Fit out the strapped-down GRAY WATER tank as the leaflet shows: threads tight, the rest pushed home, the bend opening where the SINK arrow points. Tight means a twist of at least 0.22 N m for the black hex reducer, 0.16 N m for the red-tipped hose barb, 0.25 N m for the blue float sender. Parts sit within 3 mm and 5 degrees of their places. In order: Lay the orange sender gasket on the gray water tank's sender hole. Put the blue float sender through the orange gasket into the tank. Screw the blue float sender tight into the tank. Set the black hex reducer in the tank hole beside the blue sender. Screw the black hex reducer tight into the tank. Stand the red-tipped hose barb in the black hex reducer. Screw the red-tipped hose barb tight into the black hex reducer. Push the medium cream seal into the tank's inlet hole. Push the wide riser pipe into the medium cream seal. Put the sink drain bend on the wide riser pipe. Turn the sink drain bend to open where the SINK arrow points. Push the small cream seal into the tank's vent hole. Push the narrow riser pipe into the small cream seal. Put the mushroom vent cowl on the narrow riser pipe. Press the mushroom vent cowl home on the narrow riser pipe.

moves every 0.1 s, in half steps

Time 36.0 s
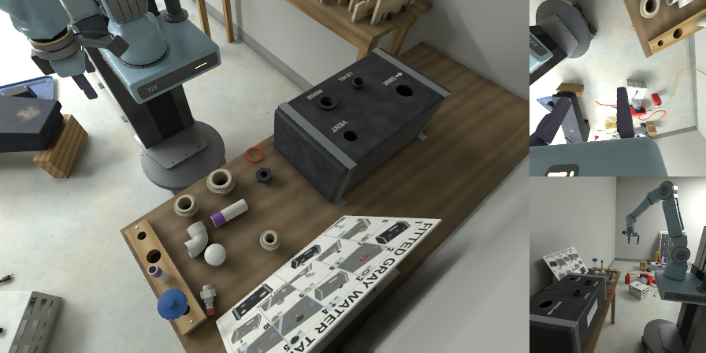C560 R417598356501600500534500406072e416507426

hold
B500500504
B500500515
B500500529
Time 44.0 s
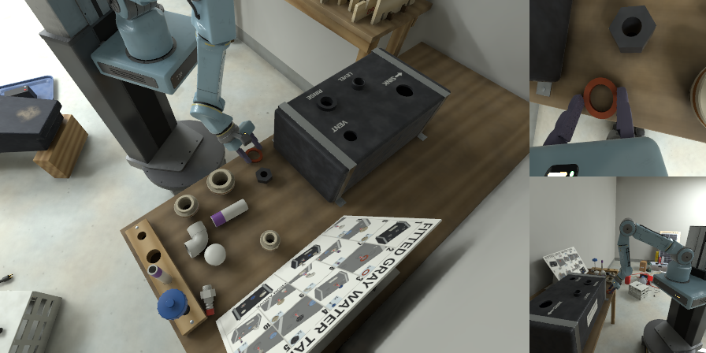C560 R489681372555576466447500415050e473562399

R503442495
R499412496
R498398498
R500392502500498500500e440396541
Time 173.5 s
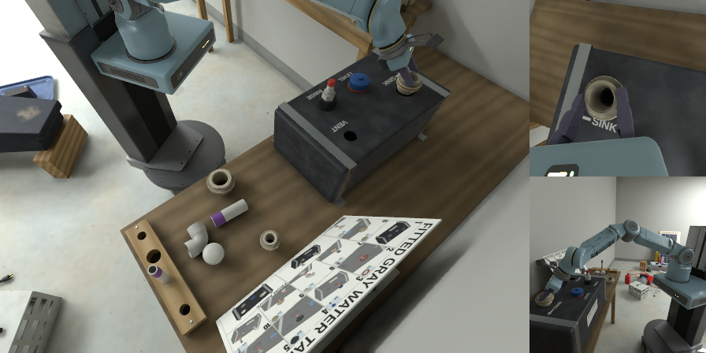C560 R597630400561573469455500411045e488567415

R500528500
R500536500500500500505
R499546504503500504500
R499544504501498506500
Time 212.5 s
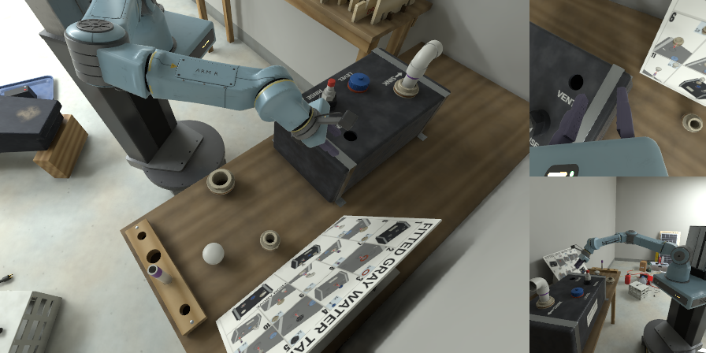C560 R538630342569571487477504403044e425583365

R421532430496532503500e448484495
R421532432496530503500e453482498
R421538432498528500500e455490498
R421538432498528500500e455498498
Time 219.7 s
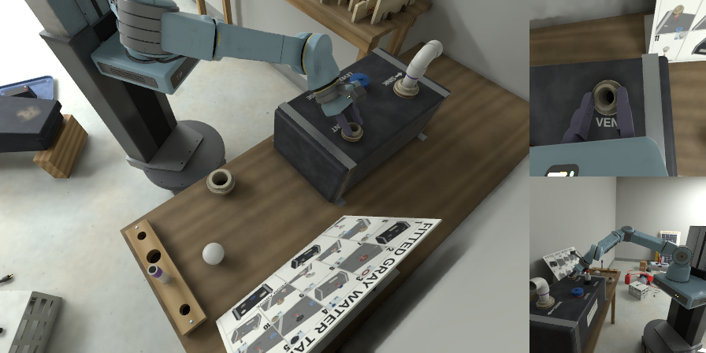C560 R552635361552569450432499427033e448575375

R501536504503498506500
R499536506505498505500
R499546506505498507500
R499548506
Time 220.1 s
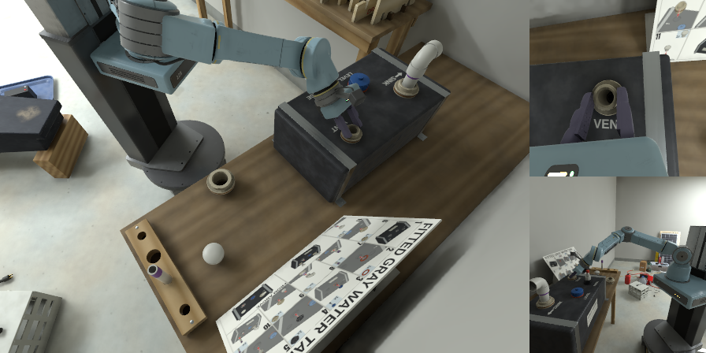C560 R552635361553569451432500427033e448576374

hold
hold
R501528504503500508500e504512499
R500512502501500504500e500506498
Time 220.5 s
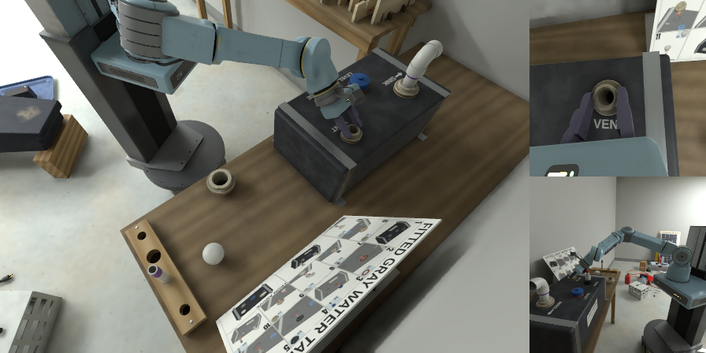C560 R552636361553569450432500427033e448576374

R500502502500500502500
R500496500500500500500
R500494502
hold
hold
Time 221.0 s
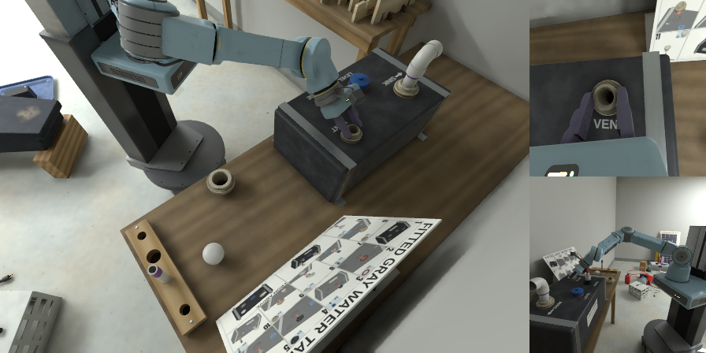C560 R552636361553569450432500427033e447576374

R500494502500500500513
hold
hold
hold
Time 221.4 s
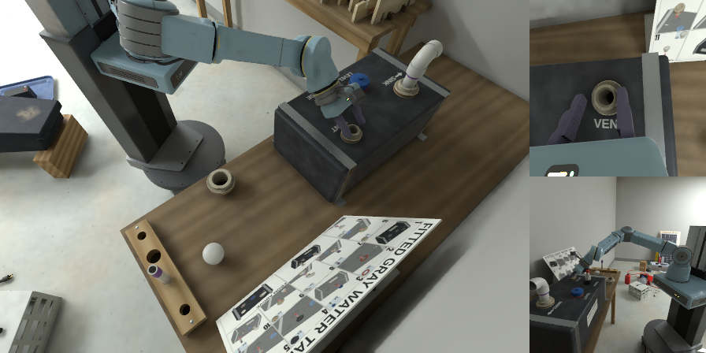C560 R552635361553569450432500427046e447576374

R498500500
R495502497
R493502495
hold
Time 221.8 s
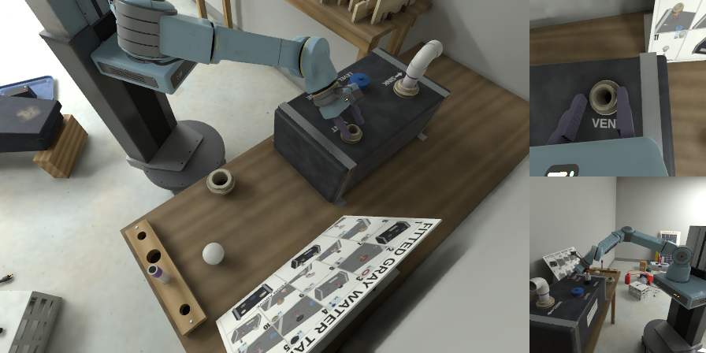C560 R551635360553569450432500427046e447575374

hold
hold
R493476505
R481454507500500500489
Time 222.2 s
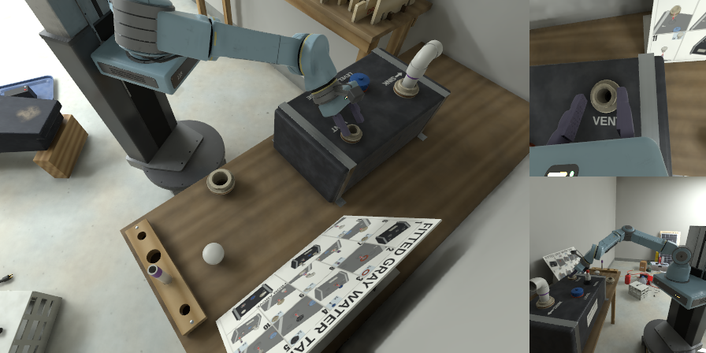C560 R550631361553569450432500427046e446574374

R456450491e455460496
R431466467500502500500e428472484
R416480448500504500500e417482480
R413492442e415490480
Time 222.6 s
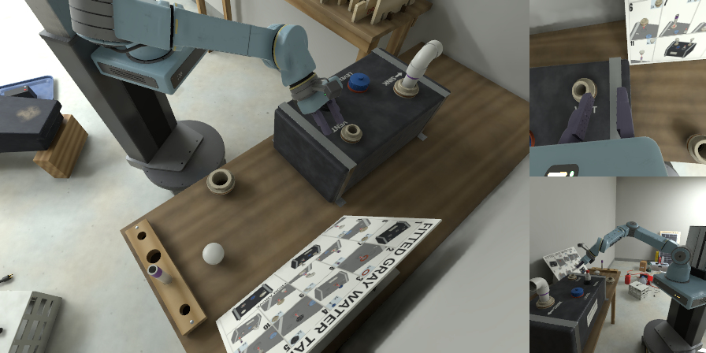C560 R535625353552568449431500428035e432567372

R415504442502502500500e416496482
R412508438502504500500e416498486
R413508440500504502500e419506488
R413510440500504502500
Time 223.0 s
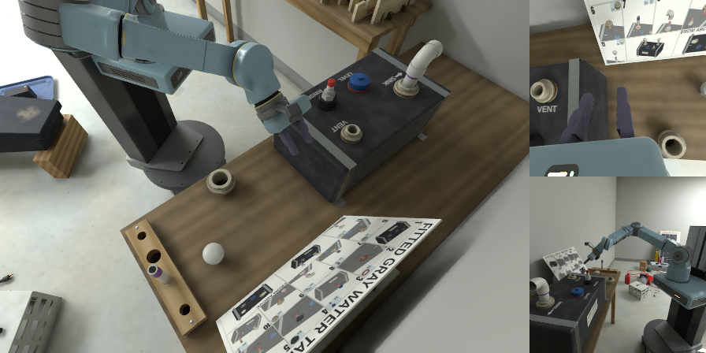C560 R516626340551569449429500430035e414567368

R412512438500504500500
R415512440500504500500e424510497
R415512442500504500500e427514498
R410514438500506500500e427512502
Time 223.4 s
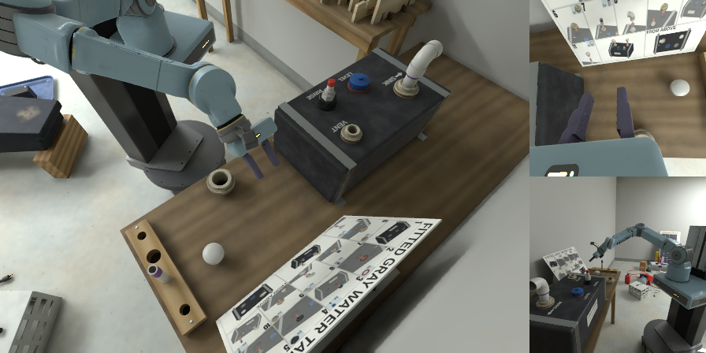C560 R500629328550569447427500432035e397569368

R410514438e432512506
R410514438500504502500e434514507
R413514442500504500500
R415514444500504500500
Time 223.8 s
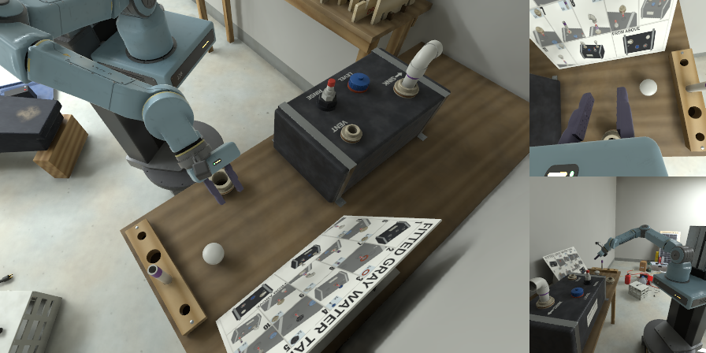C560 R478632313548569446425500434035e382571369

R413514442500504500500e449510511
R413514440500504500500e451516510
R411516442500504500500e455518510
R411516442500504502500e461518509
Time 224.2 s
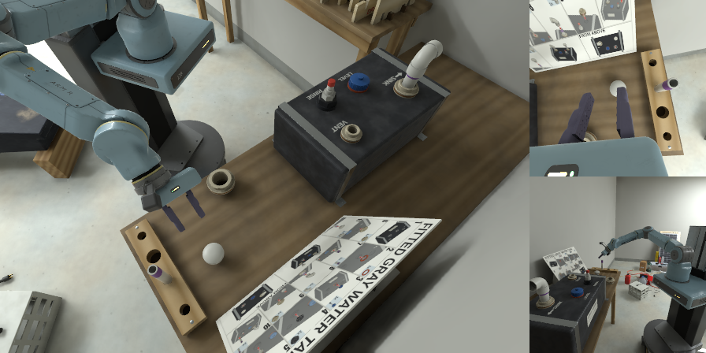C560 R459635300546569444423500437035e371574372

R413516444e463522508
R413518442500504500500e465530506
R421520445e470538503
R435522450e478542500
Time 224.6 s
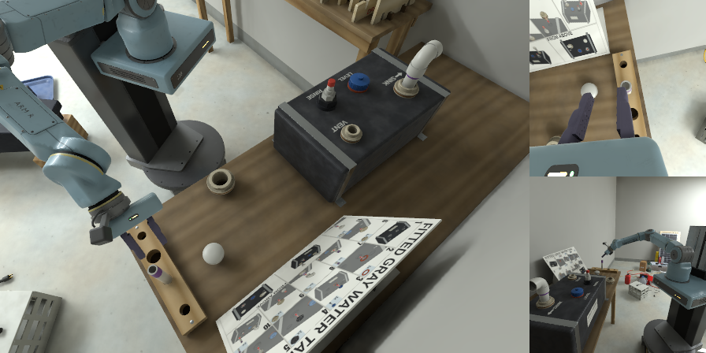C560 R441639287545569443421500438035e364581373

R457524465e487536498
R479520481e495526497
R492512491
R497508494
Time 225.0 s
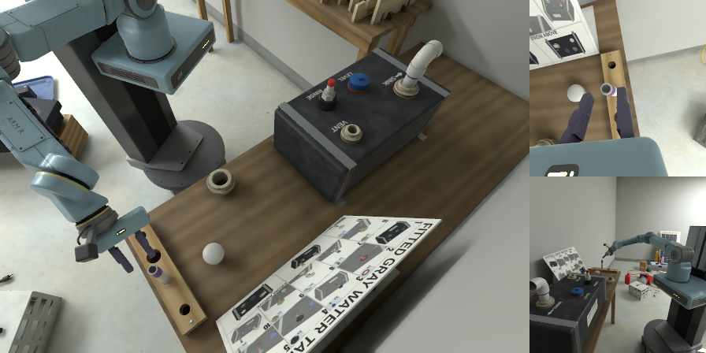C560 R437643283545569443421500438035e362587373

R500502498
hold
hold
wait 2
R510528496
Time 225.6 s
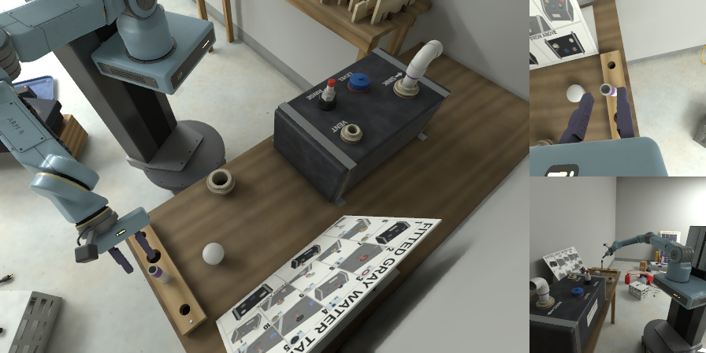C560 R437643283545569443421500438035e362587372

R519554493
R523564490
R517552491e520538486
R513538494e516530489
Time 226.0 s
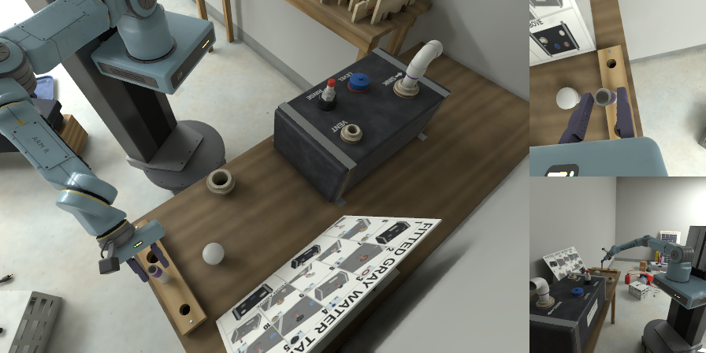C560 R441656281545569443421500438035e366595369

R514524500e511516494
R509510503e506506497
Re500502500
hold
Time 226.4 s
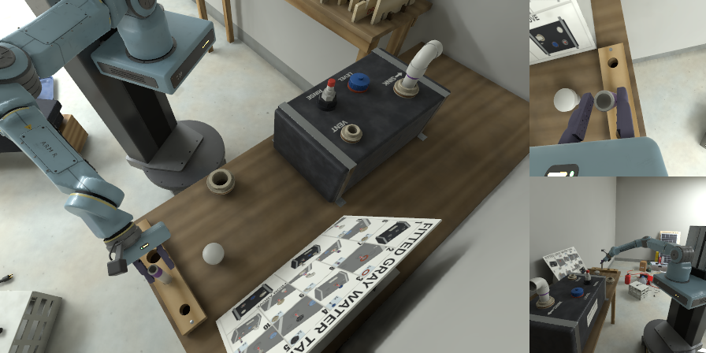C560 R443658281545569443421500438035e368597369

R500500500502500500465
hold
hold
hold
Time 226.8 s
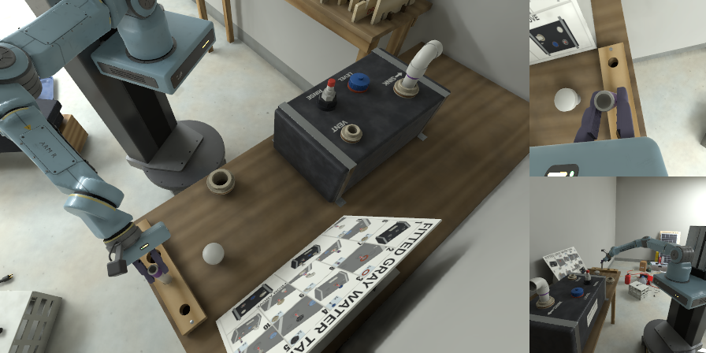C560 R443658281545570444421501438021e368597369

hold
hold
hold
hold
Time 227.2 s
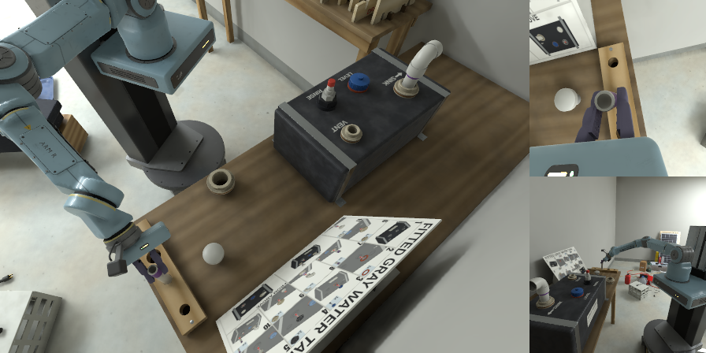C560 R443658281545570444421501438020e368597369

R500474500
R502446502
R515430514
R533432527e503444508
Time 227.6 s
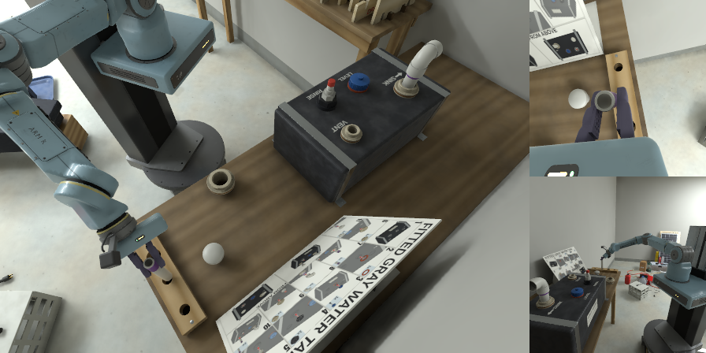C560 R445646283545570444421500438020e368590369

R554438543500498500500e513442506
R568450555e523440504
R576456564500496500500e527444503
R581456567e531450503
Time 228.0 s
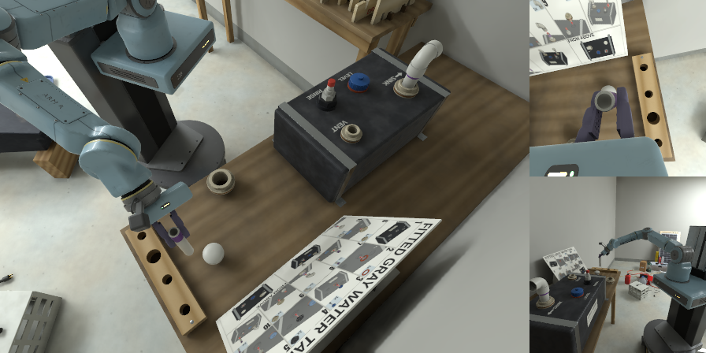C560 R459636296546570445423500436020e372577371

R578458566500496500500e535454502
R578460564500496500500e539454503
R580460565500496500500e541458503
R581460567500496500500e545462502
